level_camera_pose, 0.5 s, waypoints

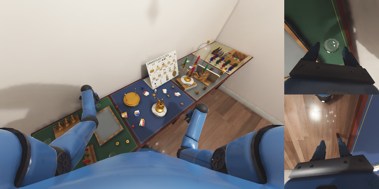R 402 798 295, 0 100 0, -76 0 65, 41. L -436 805 464, 0 100 0, -3 0 100, 74. Base. Head -1 54. Camera 1621, 0 81 58, 100 0 0
R600699324500600500424500565041 L391701366500600500497500600074 B500500500 E500500

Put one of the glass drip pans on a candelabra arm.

L391706366500600500497500600074
